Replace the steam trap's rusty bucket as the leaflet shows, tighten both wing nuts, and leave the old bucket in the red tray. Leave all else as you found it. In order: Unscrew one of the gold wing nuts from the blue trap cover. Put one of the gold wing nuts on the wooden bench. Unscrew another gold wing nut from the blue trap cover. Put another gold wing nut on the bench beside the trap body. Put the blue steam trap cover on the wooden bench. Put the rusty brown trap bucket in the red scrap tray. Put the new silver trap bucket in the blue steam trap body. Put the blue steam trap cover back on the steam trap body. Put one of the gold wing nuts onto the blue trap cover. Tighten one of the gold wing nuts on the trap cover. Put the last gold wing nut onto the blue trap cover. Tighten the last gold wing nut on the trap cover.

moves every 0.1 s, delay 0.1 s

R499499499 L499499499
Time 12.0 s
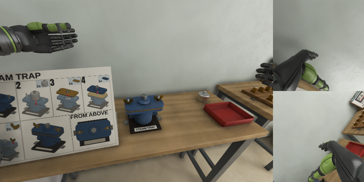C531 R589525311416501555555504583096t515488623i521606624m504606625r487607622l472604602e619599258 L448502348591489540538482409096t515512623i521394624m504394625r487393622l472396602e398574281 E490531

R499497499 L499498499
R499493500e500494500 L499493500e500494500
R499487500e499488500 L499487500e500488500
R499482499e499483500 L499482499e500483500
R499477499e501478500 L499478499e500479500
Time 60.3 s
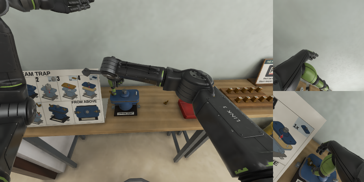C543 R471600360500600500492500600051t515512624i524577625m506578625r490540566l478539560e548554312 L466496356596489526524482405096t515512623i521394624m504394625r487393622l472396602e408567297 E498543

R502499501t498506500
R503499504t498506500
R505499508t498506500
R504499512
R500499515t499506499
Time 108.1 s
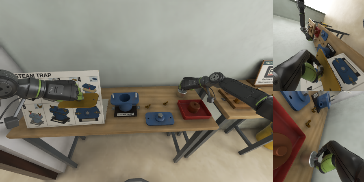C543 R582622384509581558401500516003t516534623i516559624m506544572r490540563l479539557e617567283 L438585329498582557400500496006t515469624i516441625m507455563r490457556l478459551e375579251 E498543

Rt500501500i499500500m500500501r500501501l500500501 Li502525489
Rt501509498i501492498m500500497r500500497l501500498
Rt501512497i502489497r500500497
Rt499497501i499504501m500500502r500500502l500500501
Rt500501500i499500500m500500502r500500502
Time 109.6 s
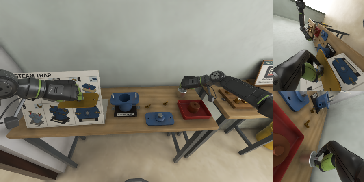C543 R582618384509581558401500516001t516536624i516559624m507544565r491540558l479540553e617565282 L438586329498582557400500496006t516468624i516441625m507455563r490457556l478459551e375579250 E498543

R498450497
R491449496500499500500
R482454493500497500500r500502499l500501499e500480503
R468467489500495500500e498485504
R457479486500493500500e497489505
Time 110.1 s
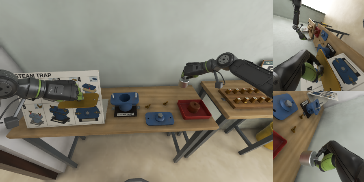C543 R576594383508581558401500513001t516536624i516560625m507545563r490542556l478542551e619555282 L438585329498582557400500496006t516468624i516441625m507455563r490457556l478459551e375579251 E498543

R452487485500492500500
R452488485500492500500
R451488484500492500500
R452489484500492500500e488493513
R451488484500491501500e487491513
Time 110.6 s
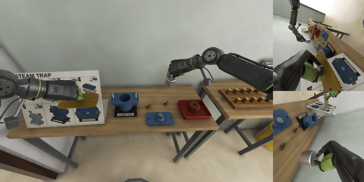C543 R550588375500581559400501499001t516536624i516560625m507545563r490543556l478542551e616551285 L438586329498582557400500496006t516468624i516441625m507455563r490457556l478459551e375579251 E498543

R452488484500491501500
R452489483500492500500
R452489484500493500500
R452491484500494501500
R452493484500496501500e478491516
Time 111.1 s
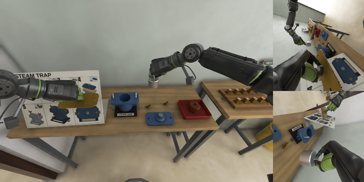C543 R523583367491581558401501484001t516536624i516560625m507545563r490543556l478542551e608547293 L438585329498582557400500496006t516468624i516441625m507455563r490457556l478459551e375579251 E498543

R452496484500498500500e475487516
R451498484
R451499483
R452499484
R459504486e470493513
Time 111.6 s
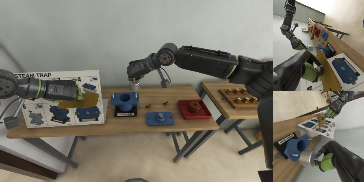C543 R496582359490581557402500482001t516536624i516560625m507545563r490543556l478542551e594542302 L438585328498582557400500496006t516468624i516441625m507455563r490457556l478459551e375579251 E498543

R469510489
R482516493
R494521496
R500522498
R501520498t502510497
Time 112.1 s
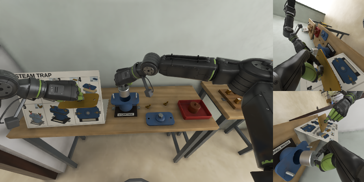C543 R484591355489581557402500482001t516536624i516560625m507545563r490543556l478542551e584543307 L438586329498582557400500496006t516468624i516441625m507455563r490457556l478459551e376579251 E498543

R501512498
hold
hold
hold
hold
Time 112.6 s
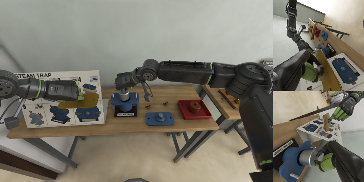C543 R484595355489581557402500481001t517536624i516559625m507545563r490543556l478542551e584546307 L438586328498582557400500496006t516468624i516441625m507455563r490457556l478459551e376579250 E498543

hold
hold
R503499499
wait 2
R501498498
hold
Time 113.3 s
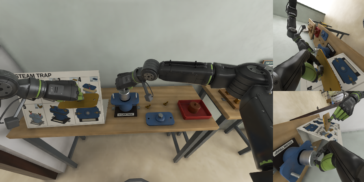C543 R485595355489581557402500481001t517536624i516559625m507545563r490543556l478542551e584546307 L438586328498582557400500496006t516468624i516441625m507455563r490457556l478459551e376579250 E498543

R501500498
R501505499 Lt502476490i504526488
R501510499
R501514499e498505501
R501518498
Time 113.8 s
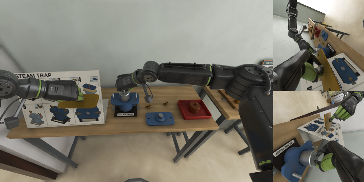C543 R485597355489581557402500481001t517536624i516559625m507545563r490543556l478542551e584548307 L438586329498582557400500496006t516468623i518441625m507455563r490457556l478459551e376579251 E498543

R501523498
R500524499
R501523499
R501518499
R501512499 Lt504476491i502526487
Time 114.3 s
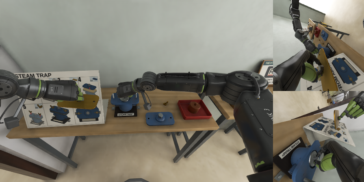C543 R484610355489581557402500481001t517536624i516559625m507545563r490543556l478542551e583554308 L438586328498582557400500496005t515468623i519440626m507455563r490457556l478459551e376579251 E498543

R501506499
hold
hold
R501500499t500508498i501492498 Lt500475490i505524489
Rt500503499i500497499
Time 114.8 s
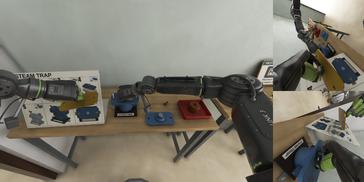C543 R484614355489581558402500481001t517536624i516559625m507545563r490543556l478542551e582556308 L438586329498582557400500496006t519469624i516441625m507455563r490457556l478459551e376579251 E498543

Rt500499500i500501500
Rt500497500i500503500
R501499499i500503500
Lt499475490
Rt500497500m500500502r500499502l500499501
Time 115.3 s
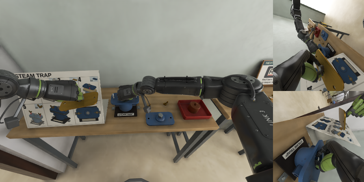C543 R484614355489581557402500481005t516533624i516562625m507545563r490543556l478542551e582556308 L438586329498582557400500496006t519469624i516441625m507455563r490457556l478459551e376579251 E498543

Ri499501500m500499506r500497503l500500503
Rl500500503
Rt499498500m500500504r500498503l500499503
Rm500500502 Lt498475490i505525488
Ri500501500m500500502r500500502l500500502
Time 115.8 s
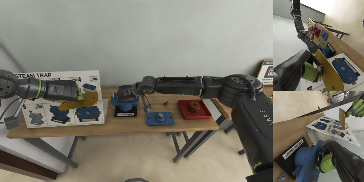C543 R484614355489581557402500481008t516530624i515563625m507544568r490540559l478541554e582556308 L438586329498582557400500496006t518469624i516441625m507455563r490457556l478459551e376579251 E498543

R501497499l501500502
R501491499i500501501m499500502r500500501
R501482498r500501501
R501476498m500500502r500501503l500499501e500484500 L501496498e500500501
R501471498m500500502r500501503 Le501502502
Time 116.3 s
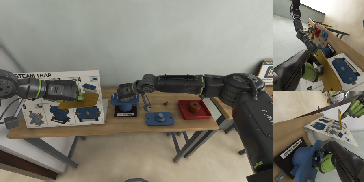C543 R484611355489581557402500481010t515529624i516565626m506544571r490540562l479541556e583554308 L438586328498582557400500496006t516469624i516441625m507455563r490457556l478459551e376579251 E498543

R503462498m500500502r500500502l500500501
R508455496500501500500m500500502r500500502l500500502 L504497499
R521462490500502500500l501499502 L515497500500501501500
R536474485500503500500 L529497500500502502500
R546486482499503500500e539491479 L544497500500503502500
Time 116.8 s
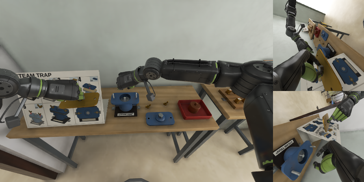C543 R488592353490581558402500483010t515529624i516565626m506543574r490540565l478540559e588543305 L440585329498582557400500497006t516469624i516441625m507455563r490457556l478459551e377580253 E498543

R548494480499503500500e539495476 L553497501500504502500
R548497479499503500500e541499472 L556497502500505503500
R548498480499504500500 L554497504501504503500
R548498480500504499500 L548499514501503502500
R547499479500503499500 L543502526500503501500
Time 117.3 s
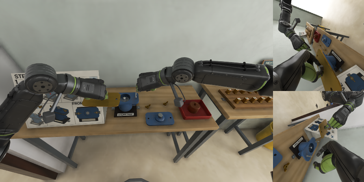C543 R513588344493581558401500489010t515529624i516565626m506543574r490540566l479539559e609542291 L466586331498582557400495504006t516469624i516441625m507455563r490457556l478459551e391585276 E498543

R544506481499503500500 L534505538
R539517483499503500500 L525507543
R525533489 L518508539
R510545495499501499500e504514495 L513508530
R502550498e499515504 L506510518
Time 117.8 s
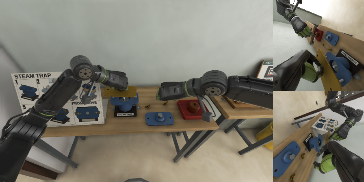C543 R534595335496582558400500494010t515529624i516564626m506543574r490540566l479539559e624548272 L483590350498583556400493506006t516469624i516441625m507455563r490457556l478459551e409586291 E498543

R499547498e497517506 L501511507e502503499
R499538498e496515506 L499512500e501509495
R499528498e497512505 L498511498e501511494
R500514498e498507503 L499506498e500505497
Re499503501
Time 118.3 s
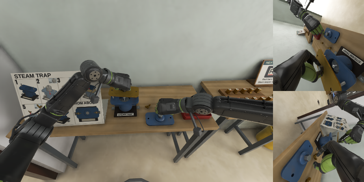C543 R535618335497582557400500494010t515529624i516564626m506543574r490540566l479539559e624556274 L486597355498582557400494506006t516469624i516441625m507455563r490457556l478459551e412589291 E498543

hold
R499499499
hold
hold
R498499499 L498497498
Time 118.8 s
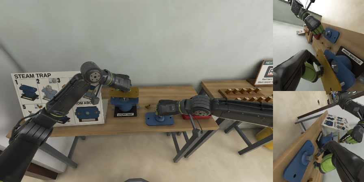C543 R535620335497582557400500494010t515529624i516564626m506543574r490540566l479539559e623556275 L486598355499582557400494506006t516469624i516441625m507455563r490457556l478459551e412590290 E498543

R497499499 L497497498
hold
hold
hold
L500498498501498499500
L500499498501496497500
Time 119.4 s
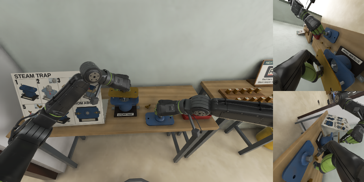C543 R534620335497582557400500494010t515529624i516564626m506543574r490540566l479539559e623557275 L485598355499582557400494506006t516469624i516441625m507455563r490457556l478459551e411590290 E498543

L500499498501495496500
L500499498501495496500
hold
hold
hold
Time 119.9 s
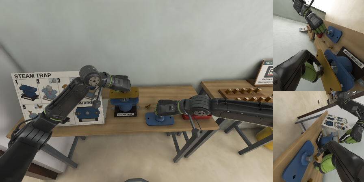C543 R534620335497582557400500494010t515529624i516564626m506543574r490540566l479539559e623557275 L485599355499582558400499499006t516469624i516441625m507455563r490457556l478459551e411592288 E498543

L499498499
L499499499501500500500
L499501499
L499502498501500500500
L499502498t499475490
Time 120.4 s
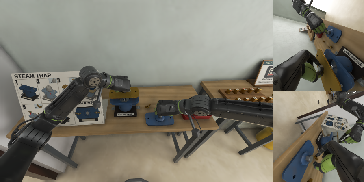C543 R534620335497582557400500494010t515529624i516564626m506543574r490540566l479539559e623557275 L485599355499581558400499499006t516469624i516441625m507455563r490457556l478459551e410593288 E498543

L500502498
L500501499
hold
hold
hold
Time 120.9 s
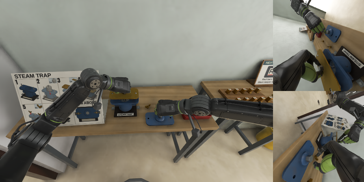C543 R534620335497582557400500494010t515529624i516564626m506543574r490540566l479539559e623557275 L485601355499581559400499499006t515469624i516441625m507455563r490457556l478459551e410594287 E498543

Rt500491500i500509499 L499503498
R499500499 L499508498501500499500
L499510498502500498500
R499500499i499503500 L499509498
L499508498501500499500
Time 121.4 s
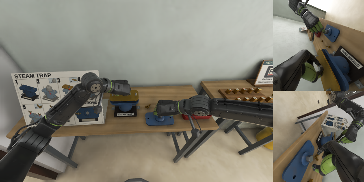C543 R534620335497582557400500494023t515521624i516573625m506543574r490540566l479539559e623557275 L485606355500580560400501499006t515469624i516441625m507455563r490457556l478459551e410596285 E498543

R500500499 L500506498501500499500
L500504498
R500500498 L500503498
hold
R499499499
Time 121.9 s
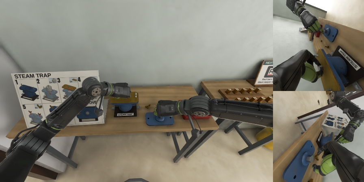C543 R534621335497582557400500494023t515520624i515574625m506543574r490540566l479539559e623557275 L485609355500579561400502498006t514469624i516441625m507455563r490457556l478459551e409598283 E498543

hold
hold
L499498499
Lt502475490
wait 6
R500500499 Lt502476491i505524489
R501507498501501500500 L499500499t500488497i502512496
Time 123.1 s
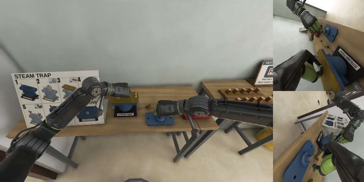C543 R534621335497582557400500494023t515520624i515574625m506543574r490540566l479539559e623557275 L485609355501580560400502499006t515469624i516441625m507455563r490457556l478459551e409598283 E498543

R502514498 Lt500501500i500499500
R501515498 Lt500502500i500498500
R500513499 Lt500504500i500496500
R499508500 L500499499t500508500i499491500m500501503r500502502l500501502
R499502499 L500499499t500508500i499489500r500501504l500501503
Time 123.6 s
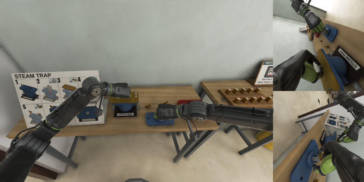C543 R535628335497582557400500495023t515520624i515574625m506543574r490540566l479539559e623561275 L485609355500580561400502499011t514472624i516437625m507455563r490457556l478459551e409598283 E498543

Lt501504500i500493500m500501507r500502507l501503504
Li500498500m500501506l501501505
Lm500500506r500500504
Lm500500505r500500502l501500503
Rt500505500i500496500 L499492499t500500501m500500502r500500502
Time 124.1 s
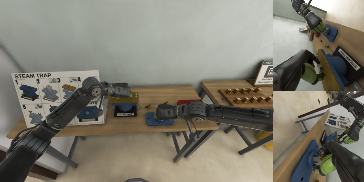C543 R535628335497582558400500495023t515520624i515574625m506543574r490540566l479539559e623561275 L485609355500580561400502499020t515478624i515429625m507456572r490459563l478461557e409598283 E498543

L499479499m500500502l500500502
Ri500496500 L498464496r500500502
Rt500504500i500496500 L496455490499500500500r500501501l500500501
Ri500496500 L491452482499499500500
Rt500503500i500496500 L487454474499498501500r500501501
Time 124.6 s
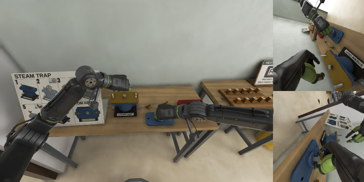C543 R535628335497582558400500495015t515526624i515569625m506543574r490540566l479539559e623561275 L484593352501580560400502499020t515478625i515429625m507456574r490459566l478461559e408592287 E498543

Rt500503500i500495500 L483457469498498501500
R499499499t500503500 L481459467498499501500
Rt500504500i501495500 L476463470498499501500
Rt500504499i501495499 L466468475
Rt501515496i502485495m500500498r500500498l500500498 L457474481
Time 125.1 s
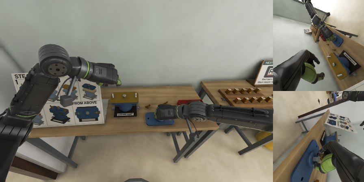C543 R535628335497582558400500495011t515528625i515564626m507543574r490540566l479539559e623561275 L473572337498581558400500496020t515478625i515429625m507456574r490460566l478461559e401581288 E498543

Rt502525491i504476490m500500497r500500497 L452480486
Rt503527490i505474489m500500497l501500497 L449482489
Rt503528489i505474489m500500497r500500497 L448484490e476493473
Rm500500497r500500497l501501497 L448483489
Rm500500497 L449484489
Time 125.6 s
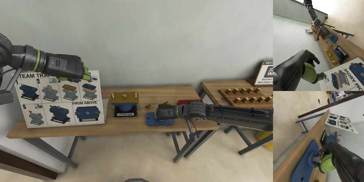C543 R535628335497582558400500495008t515530624i515562625m507544570r490540562l479539556e623561276 L447561330498581558400500496020t515478625i515429625m507456574r490460566l478461559e386575275 E498543

Rm500500497r500500497l500500498 L449484490
Rm500500497l500500498 L449484490
Rm500500497r500501497l500500498 L455485491
L464488492
Rm500500497l500501499 L478492495
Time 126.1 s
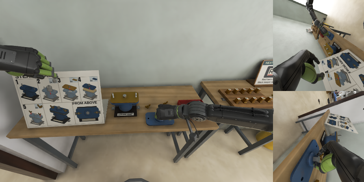C543 R535628335497582558400500495008t515530624i515562625m507544566r491540558l479540553e623561276 L422553325498581558400500496020t515478625i515429625m507456574r490460566l478461559e376570261 E498543

Rm500501498r499501499l500501499 L491496497
hold
hold
Rm500501499r500501499l500501499
hold
hold
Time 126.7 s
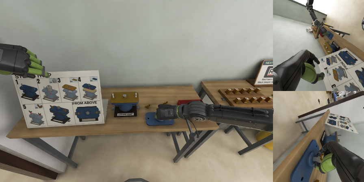C543 R535628335497582558400500495009t515530624i515562625m507545563r490542556l478542551e623561276 L418552324498582558400500496020t515478625i515429625m507456574r490460566l478461559e375569258 E498543

L501500499
hold
hold
hold
R499484499
R499468499
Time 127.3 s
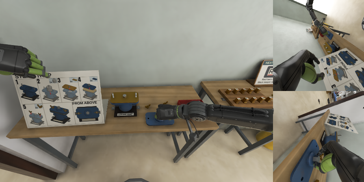C543 R535628335498582557400500495009t516530624i515563625m507545562r490542556l478542551e623561276 L418552325498582558400500496020t515478625i515429625m507456574r490460566l478461559e375569258 E498543

R499451500
R500440498
R499436497
R498439498e502476496
R489445503e494478508
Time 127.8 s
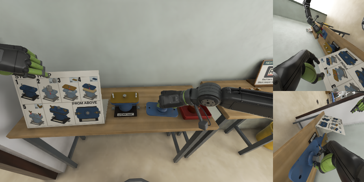C543 R535604335498582558400500495009t518530624i515563625m507545562r490542556l478542551e625551272 L418552324498582558400500496020t515478625i515429625m507456574r490460566l478461559e375569258 E498543

R478453508t499527489r500501500e484480521
R463469514e474483534
R453486518e464488542
R448495519e459490542
R448496519e455493539
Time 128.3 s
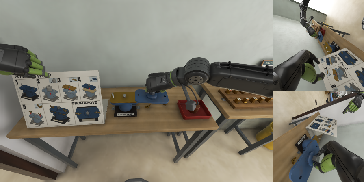C543 R518586341498582557400501495009t517530624i515563625m507545562r490543556l478542551e615542285 L418552324498582558400500496020t515478625i515429625m507456574r490460566l478461559e375569258 E498543

R448496519e453495535
R448496518e451497531
R452497517502500501500e454499525
R457497516t498527490i505473489e459500519
R471501511e469503513
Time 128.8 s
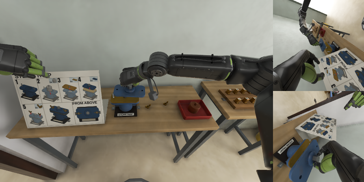C543 R490586352498582558400501495009t517530624i515563625m507545562r490543556l478542551e590539303 L418552324498582558400500496020t515478625i515429625m507456574r490460566l478461559e375569258 E498543

R486506505e483506507
R497508501e494506503
R502508499e499505501
R503504499
hold
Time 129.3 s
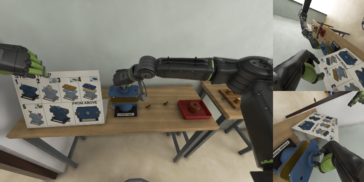C543 R484591354498581558400500495009t516530624i515563625m507545562r490543556l478542551e582541307 L418552324498582558400500496020t515478625i515429625m507456574r490460566l478461559e375569258 E498543

R500496498
hold
hold
hold
hold
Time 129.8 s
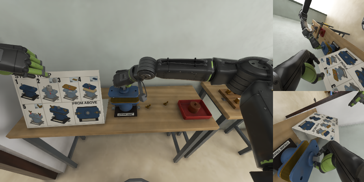C543 R484591354497581558400500495009t516530624i515563625m507545562r490543556l478542551e582542307 L418552324498582558400500496020t515478625i515429625m507456574r490460566l478461559e375569258 E498543

R502496498
R503496498
R503495498
hold
hold
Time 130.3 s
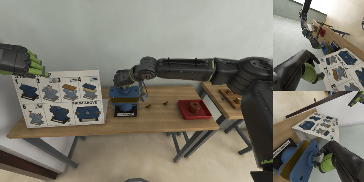C543 R484591355497581558400500495009t516530624i515563625m507545562r490543556l478542551e583542307 L418552324498582558400500496020t515478625i515429625m507456574r490460566l478461559e375569258 E498543

hold
R501497498500499500500
R501498498
R502500499500498500500
R502500499
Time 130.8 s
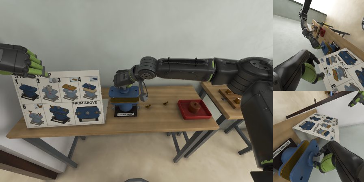C543 R484591354497581558400500494009t516530624i515563625m507545562r490543556l478542551e583542307 L418552324498582558400500496020t515478625i515429625m507456574r490460566l478461559e375569258 E498543

R502500498500498500500
R501499498
R501500498500499500500
R501501498
R501501498
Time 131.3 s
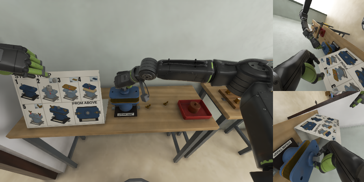C543 R485593355495582558400501491009t516530624i515563625m507545562r490543556l478542551e583543307 L418552324498582558400500496020t515478625i515429625m507456574r490460566l478461559e375569258 E498543

R501501498
R501500498
hold
hold
R501502497
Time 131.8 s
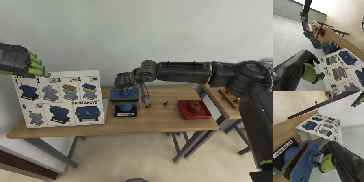C543 R485595355495582558400501491009t516530624i515563625m507545562r490543556l478542551e583544307 L418552324498582558400500496020t515478625i515429625m507456574r490460566l478461559e375569258 E498543

R501508497501500500500
R501511497501501500500
R500509498
R501506498
R501502498
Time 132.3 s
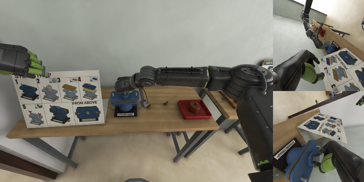C543 R484600354496581558400501492009t516530624i515563625m507545562r490543556l478542551e582548308 L418552324498582558400500496020t515478625i515429625m507456574r490460566l478461559e375569258 E498543

R501500498
R501500498
hold
hold
R501497498
hold
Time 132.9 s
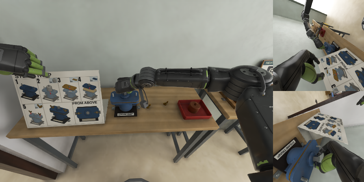C543 R484601355496581558400500492009t515530624i515563625m507545562r490543556l478542551e582549308 L418552324498582558400500496020t515478625i515429625m507456574r490460566l478461559e375569258 E498543

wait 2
R501500499t499517495i503483494
R501501499t500503499i501497499
R501502499t500498500i500502500
Rt500496500i500504500
Rt500493500i500507500m500500502r500499501l500499501 L501499500
